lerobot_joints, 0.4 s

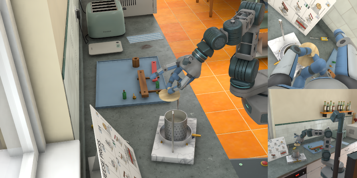R joints -26 -30 -9 110 38 39 103, 568 305 1164, 67 14 -73, 17 -98 -3, 11, tips 0 -17 158, 93 0 157, 0 13 159, 23 0 98. Torso joints 595. Base. Camera 664 1515 1927, 4 -85 -53, -100 -1 -6
{"j1.pos": -26.1, "j2.pos": -30.2, "j3.pos": -9.5, "j4.pos": 110.4, "j5.pos": 37.7, "j6.pos": 38.8, "j7.pos": 102.7, "grip.pos": 7, "thumb_x.pos": 0.0, "thumb_y.pos": -17.0, "thumb_z.pos": 158.3, "index_x.pos": 93.4, "index_y.pos": 0.0, "index_z.pos": 157.2, "middle_x.pos": 0.0, "middle_y.pos": 12.9, "middle_z.pos": 158.6, "ring_x.pos": 23.4, "ring_y.pos": 0.0, "ring_z.pos": 98.0, "t1.pos": 595.2, "forward.pos": 0.0, "left.pos": 0.0, "turn_left.pos": 0.0}

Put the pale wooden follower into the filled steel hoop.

{"j1.pos": -31.6, "j2.pos": -32.3, "j3.pos": -6.5, "j4.pos": 119.7, "j5.pos": 40.1, "j6.pos": 31.5, "j7.pos": 112.2, "grip.pos": 0, "thumb_x.pos": 0.0, "thumb_y.pos": -9.0, "thumb_z.pos": 154.7, "index_x.pos": 93.5, "index_y.pos": 0.0, "index_z.pos": 157.2, "middle_x.pos": 0.0, "middle_y.pos": 0.6, "middle_z.pos": 152.0, "ring_x.pos": 23.3, "ring_y.pos": 0.0, "ring_z.pos": 98.4, "t1.pos": 595.3, "forward.pos": 0.0, "left.pos": 0.0, "turn_left.pos": 0.0}
